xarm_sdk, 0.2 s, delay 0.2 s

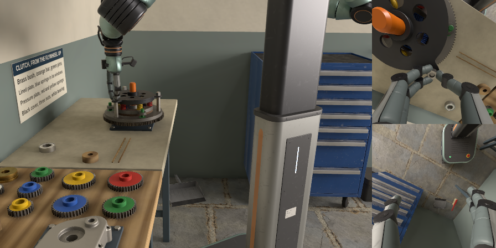R 300 -337 228, 0 0 -100, 0 100 0, 126, tips 0 -75 146, 12 74 147, -12 74 147. L 326 415 137, 3 0 -100, -99 11 -3, 3, tips 0 11 143, 12 -11 145, -12 -9 144. Base. Camera -878 785 455, 83 -46 -32, -48 -88 1
right.set_servo_cartesian([300.5, -337.3, 227.6, -179.8, 0.1, -180.0])
right.set_gripper_position(850)
right.move_thumb(0.0, -74.9, 145.6)
right.move_index(11.5, 73.7, 146.7)
right.move_middle(-11.5, 73.7, 146.7)
left.set_servo_cartesian([325.8, 415.1, 137.5, -178.3, 0.2, -96.2])
left.set_gripper_position(23)
left.move_thumb(0.0, 10.6, 142.8)
left.move_index(11.5, -10.6, 144.9)
left.move_middle(-11.5, -9.1, 144.3)
base.move(0.0, 0.0, 0.0)

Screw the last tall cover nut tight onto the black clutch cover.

right.set_servo_cartesian([300.7, -337.7, 227.3, -179.9, 0.1, -180.0])
right.move_index(11.5, 73.6, 146.8)
right.move_middle(-11.5, 73.6, 146.8)
left.set_servo_cartesian([328.2, 416.3, 138.4, -178.3, 0.1, -150.2])
left.set_gripper_position(0)
left.move_thumb(0.0, -18.5, 123.1)
left.move_index(11.5, 14.7, 131.1)
left.move_middle(-11.5, 12.7, 132.6)
